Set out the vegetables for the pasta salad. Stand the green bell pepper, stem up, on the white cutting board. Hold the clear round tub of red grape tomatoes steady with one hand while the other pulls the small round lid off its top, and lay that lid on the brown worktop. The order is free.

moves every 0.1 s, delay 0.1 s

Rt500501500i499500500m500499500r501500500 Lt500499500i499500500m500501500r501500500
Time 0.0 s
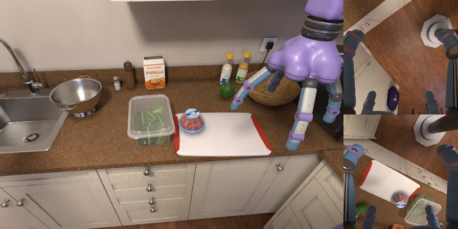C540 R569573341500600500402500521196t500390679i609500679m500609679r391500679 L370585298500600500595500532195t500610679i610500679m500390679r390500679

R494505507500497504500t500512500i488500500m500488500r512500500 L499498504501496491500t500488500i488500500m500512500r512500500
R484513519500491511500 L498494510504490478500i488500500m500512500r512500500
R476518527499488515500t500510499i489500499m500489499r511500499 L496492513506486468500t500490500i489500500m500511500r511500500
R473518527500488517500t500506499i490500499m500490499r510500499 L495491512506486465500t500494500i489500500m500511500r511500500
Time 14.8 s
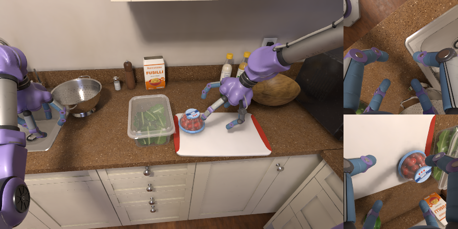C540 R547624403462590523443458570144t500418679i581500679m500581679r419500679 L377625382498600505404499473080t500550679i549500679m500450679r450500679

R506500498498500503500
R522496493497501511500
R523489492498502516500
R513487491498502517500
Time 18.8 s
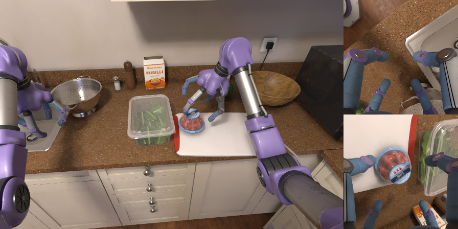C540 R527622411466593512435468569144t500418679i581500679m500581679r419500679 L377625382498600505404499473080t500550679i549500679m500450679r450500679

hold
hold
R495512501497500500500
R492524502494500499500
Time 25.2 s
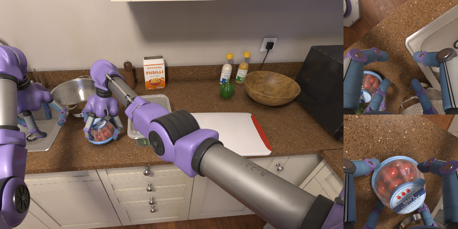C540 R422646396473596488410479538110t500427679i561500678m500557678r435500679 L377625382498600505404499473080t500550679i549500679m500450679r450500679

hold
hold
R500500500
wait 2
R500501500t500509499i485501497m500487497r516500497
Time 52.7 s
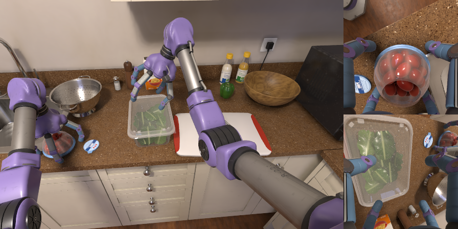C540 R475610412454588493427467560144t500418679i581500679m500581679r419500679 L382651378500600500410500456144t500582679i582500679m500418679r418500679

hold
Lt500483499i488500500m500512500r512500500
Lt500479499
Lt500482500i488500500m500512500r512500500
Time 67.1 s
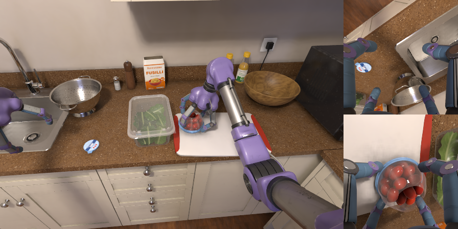C540 R525645411471596501434479572111t500434678i564500679m500565679r434501678 L369612365489593534405500468145t500575679i580501679m500410679r420500679

Rt500495500i504500500m500504500r496500500
Rt500490500i512500500m500511500r490499500
Rm500511500
Rt500496500i507500500m500506500r495499500
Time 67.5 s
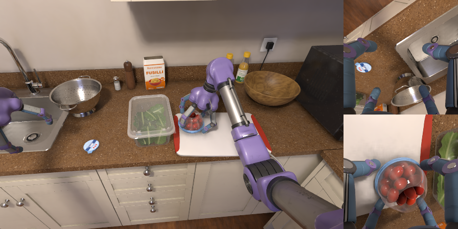C540 R525645410471596501434479572129t500426678i574500679m500574679r426500679 L369612365489593534405500468145t500575679i580501679m500410679r420500679

Ri501500500
Rr501500500
hold
R500499500
R500498500
R500490500502500500500
R500481499504500501500
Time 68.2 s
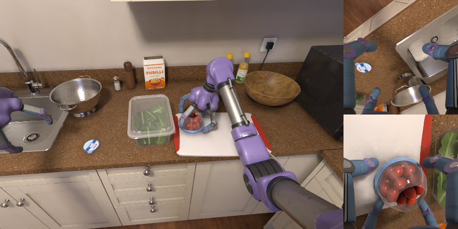C540 R525644410471596501434479572131t500425678i575500679m500575679r425500679 L369612365489593534405500468145t500575679i580501679m500410679r420500679

R500471499505500501500
R501463499506500501500
R501454501508502502500
R504453503509505502500
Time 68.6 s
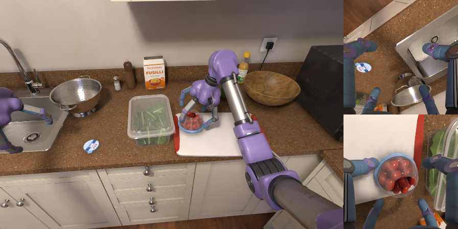C540 R525631410469595510434472570131t500425678i575500679m500575679r425500679 L369612365489593534405500468145t500575679i580501679m500410679r420500679

R509466509507513500500
R515482516506521499500
R517492519505526498500
R518496519505527498500
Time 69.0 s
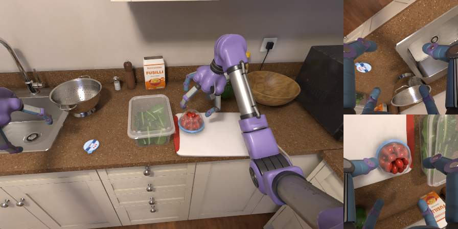C540 R530618416474593526451464580131t500425678i575500679m500575679r425500679 L369612365489593534405500468145t500575679i580501679m500410679r420500679

R517496520505526498500
R518497520505526498500
R517497520505527498500
R517497520505527498500
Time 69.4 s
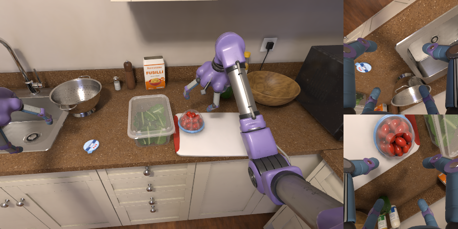C540 R538617425489591539484459590131t500425678i575500679m500575679r425500679 L369612365489593534405500468145t500575679i580501679m500410679r420500679

R517497520505527498500
R517497521505526498500
R518497523505526497500
R522498526504525497500
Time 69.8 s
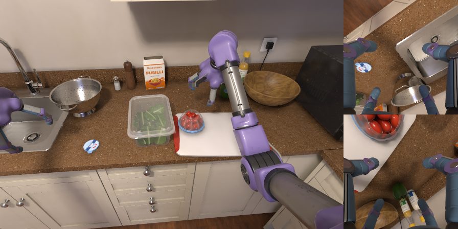C540 R546615434507589546517454587131t500425678i575500679m500575679r425500679 L369612365488593534405500468145t500575679i580501679m500410679r420500679

R527499532503519498500
R533501537503512499500
R537503540502505499500
R536503540
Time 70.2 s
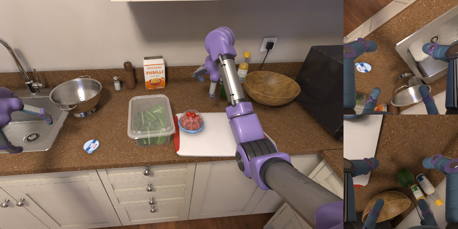C540 R559615448521587545537450579131t500425678i575500679m500575679r425500679 L369612365489593534405500468145t500575679i580501679m500410679r420500679

R534503538
R531503534
R526503528
R520502522
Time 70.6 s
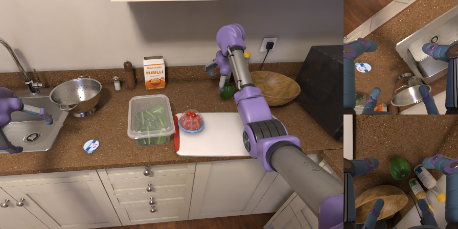C540 R572616463521587545537450579131t500425678i575500679m500575679r425500679 L369612365488593534405500468145t500575679i580501679m500410679r420500679

R511502512
R503501504
L500500500
hold
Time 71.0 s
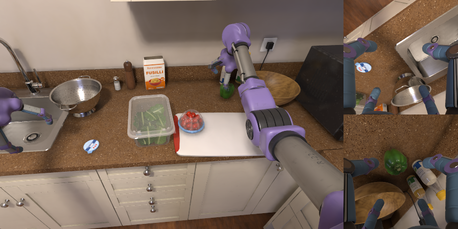C540 R576616467521586546537450578131t500425678i575500679m500575679r425500679 L369612365489593534405500468145t500575679i580501679m500410679r420500679

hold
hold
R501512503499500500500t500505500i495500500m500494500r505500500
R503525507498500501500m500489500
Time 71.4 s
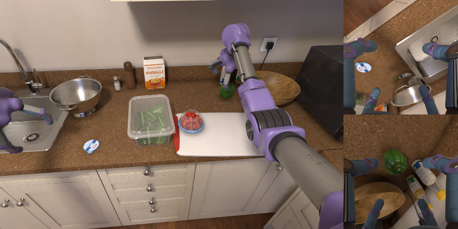C540 R576617467521586546537450578130t500425678i575500679m500575679r425500679 L369612365489593534405500468145t500575679i580501679m500410679r420500679

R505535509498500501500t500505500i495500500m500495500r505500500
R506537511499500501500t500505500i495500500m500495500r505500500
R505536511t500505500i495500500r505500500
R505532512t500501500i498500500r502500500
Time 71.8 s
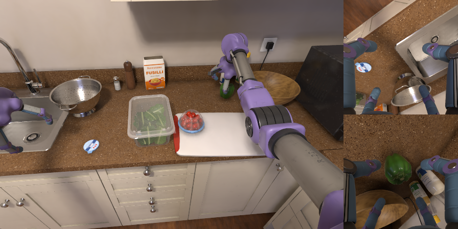C540 R578631471520588543537452580115t500432678i568500679m500567679r432500679 L369612365489593534405500468145t500575679i580501679m500410679r420500679

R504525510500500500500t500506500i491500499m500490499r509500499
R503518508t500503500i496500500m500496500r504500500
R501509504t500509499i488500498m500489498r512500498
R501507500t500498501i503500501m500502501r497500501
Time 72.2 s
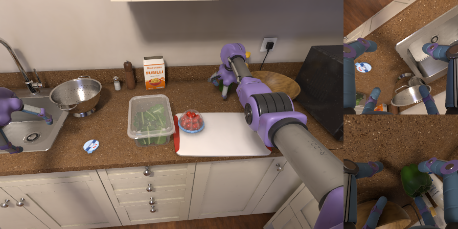C540 R580640476520588544537452579105t500438678i561500678m500563678r440500678 L369612365489593534405500468145t500575679i580501679m500410679r420500679

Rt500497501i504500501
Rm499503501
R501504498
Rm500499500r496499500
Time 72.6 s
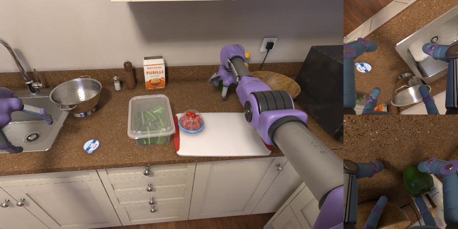C540 R580640476520587544537451579112t500436679i564500679m500567679r438500679 L369612365489593534405500468145t500575679i580501679m500410679r420500679

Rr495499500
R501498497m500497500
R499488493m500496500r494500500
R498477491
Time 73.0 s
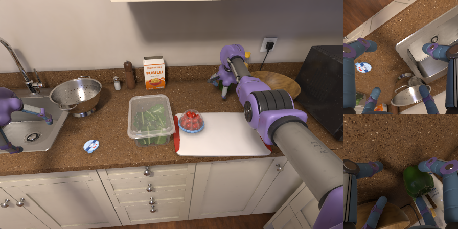C540 R580640475520588543537452579111t500436679i564500679m500566679r436500679 L369612365489593534405500468145t500575679i580501679m500410679r420500679

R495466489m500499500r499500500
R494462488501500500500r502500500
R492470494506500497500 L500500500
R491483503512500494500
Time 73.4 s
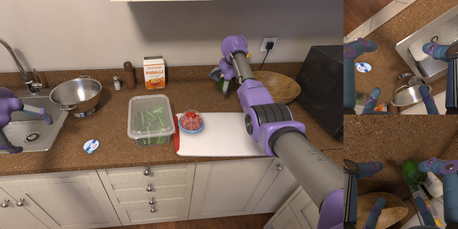C540 R578626471521587545537450579109t500436679i564500679m500564679r434500679 L369612365489593534405500468145t500575679i580501679m500410679r420500679

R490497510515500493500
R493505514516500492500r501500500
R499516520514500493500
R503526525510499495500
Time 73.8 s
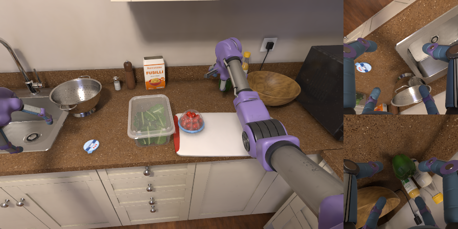C540 R575625476529573561531432567109t500436679i564500679m500564679r435500679 L369612365489593534405500468145t500575679i580501679m500410679r420500679

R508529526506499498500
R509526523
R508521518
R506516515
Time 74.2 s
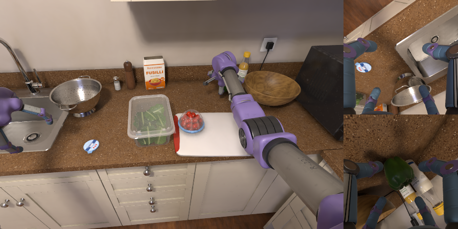C540 R578637486530568566529427562109t500436679i564500679m500564679r435500679 L369612365488593534405500468145t500575679i580501679m500410679r420500679

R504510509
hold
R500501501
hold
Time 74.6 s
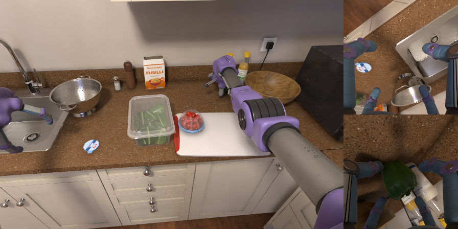C540 R579640489530568567529427562109t500436679i564500679m500564679r435500679 L369612365489593534405500468145t500575679i580501679m500410679r420500679

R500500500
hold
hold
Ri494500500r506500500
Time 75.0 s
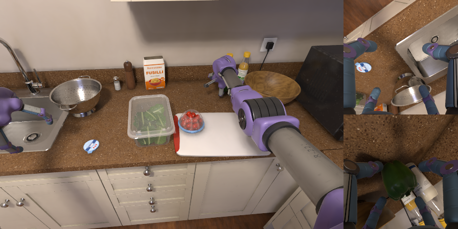C540 R579640489530568567529427562109t500436679i564500679m500564679r435500679 L369612365489593534405500468145t500575679i580501679m500410679r420500679

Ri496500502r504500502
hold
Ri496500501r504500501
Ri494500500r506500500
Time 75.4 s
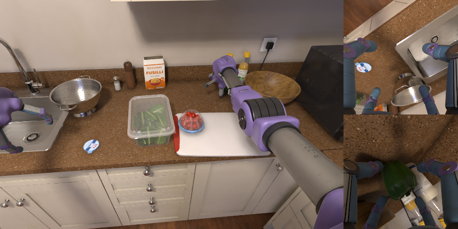C540 R579640489530568567529427562109t500436679i561500681m500564679r439500681 L369612365489593534405500468145t500575679i580501679m500410679r420500679

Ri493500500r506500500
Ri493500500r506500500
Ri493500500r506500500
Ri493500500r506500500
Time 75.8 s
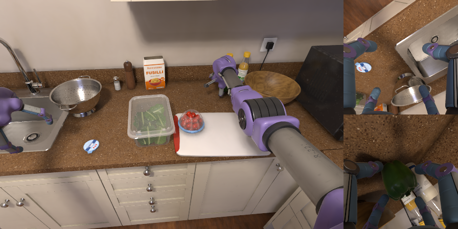C540 R579640489530568567529427562109t500436679i553500681m500564679r446500681 L369612365489593534405500468145t500575679i580501679m500410679r420500679

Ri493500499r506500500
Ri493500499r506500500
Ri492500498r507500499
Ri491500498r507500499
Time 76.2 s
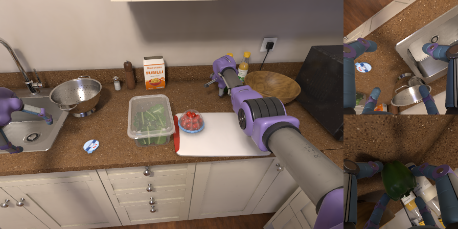C540 R579640489530568567529427562109t500436679i547500681m500564679r451500681 L369612365489593534405500468145t500575679i580501679m500410679r420500679

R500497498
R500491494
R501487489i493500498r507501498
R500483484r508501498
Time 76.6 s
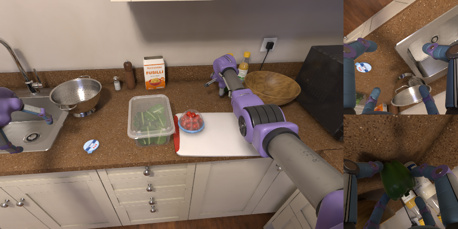C540 R579637486530568567529427562109t500436679i545500680m500564679r451499681 L369612365489593534405500468145t500575679i580501679m500410679r420500679

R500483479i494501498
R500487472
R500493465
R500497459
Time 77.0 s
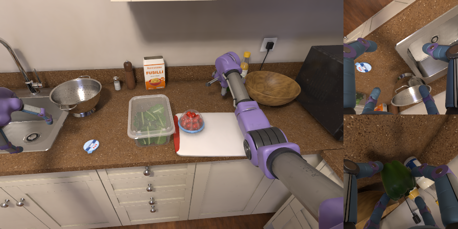C540 R579632475530568567529427562109t500436679i546500680m500564679r452499681 L369612365489593534405500468145t500575679i580501679m500410679r420500679

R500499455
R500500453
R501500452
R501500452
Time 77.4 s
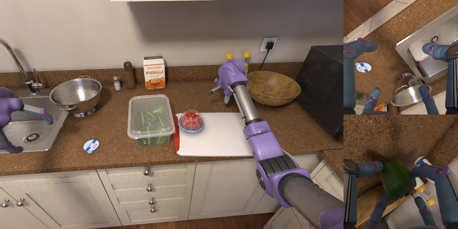C540 R579631455530568567528426561109t500436679i546500680m500564679r452499681 L369612365489593534405500468145t500575679i580501679m500410679r420500679

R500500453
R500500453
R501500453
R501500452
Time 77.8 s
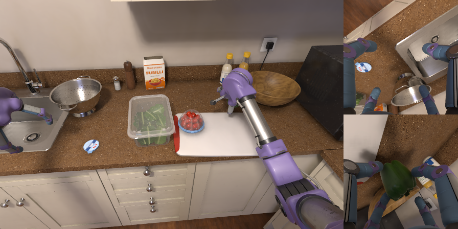C540 R579631435530567567528426561109t500436679i546500680m500564679r452499681 L369612365489593534405500468145t500575679i580501679m500410679r420500679

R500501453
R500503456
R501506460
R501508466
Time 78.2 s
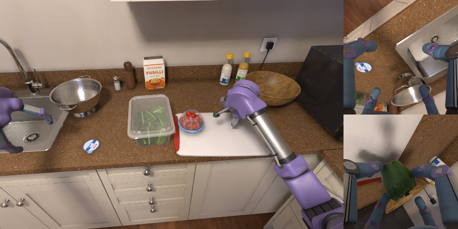C540 R579632417530567567528426561109t500436679i546500680m500564679r452499681 L369612365489593534405500468145t500575679i580501679m500410679r420500679

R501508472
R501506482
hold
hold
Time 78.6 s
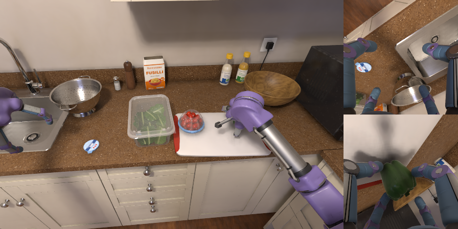C540 R579635408530568567528426561109t500436679i546500680m500564679r452499681 L369612365489593534405500468145t500575679i580501679m500410679r420500679

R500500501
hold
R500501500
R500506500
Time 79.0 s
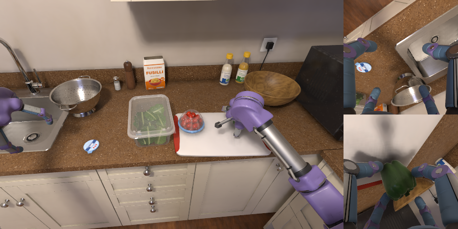C540 R579635408530568567529427562109t500436679i546500680m500564679r452499681 L369612365489593534405500468145t500575679i580501679m500410679r420500679

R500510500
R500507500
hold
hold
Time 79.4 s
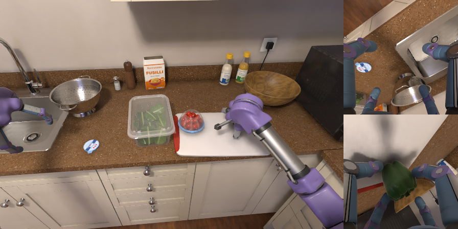C540 R579638408530568567529427562109t500436679i547501680m500564679r452501681 L369612365489593534405500468145t500575679i580501679m500410679r420500679

Ri494500498
Ri497500499r503500499
Ri501500500r499500500
R500500500t500497500i503500500m500503500r497500500
Rt500495500i504500500m500505500r495500500
Rt500487500i520500499m500513500r480500498
Rt500492500i524499499m500509500r477499498
Rt500495500i518499499m500502500r483499499
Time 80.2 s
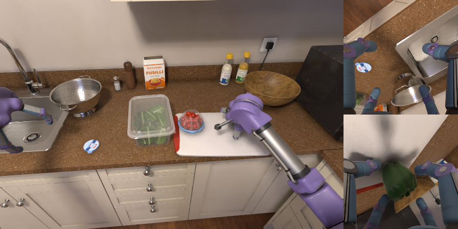C540 R579637408530568567529427562126t500429679i563501680m500574679r435501680 L369612365489593534405500468145t500575679i580501679m500410679r420500679

Rt500496500m500496500r493499499
Rm500496500
Rt500495500
R500500500t500494500r501500500
R500499500
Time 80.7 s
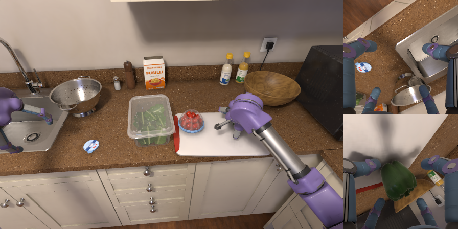C540 R579637408530568567529427562123t500429679i571500679m500571679r429500679 L369612365489593534405500468145t500575679i580501679m500410679r420500679

R500498500t500494500
R500497500
R499493497
R497487492
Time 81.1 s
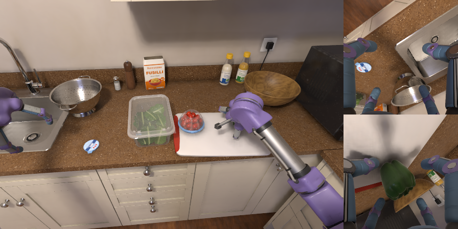C540 R579636408530568567529427562128t500424679i571500679m500571679r429500679 L369612365489593534405500468145t500575679i580501679m500410679r420500679

R494478486t500504500
R491470481t500506500
R492462479
R495454478
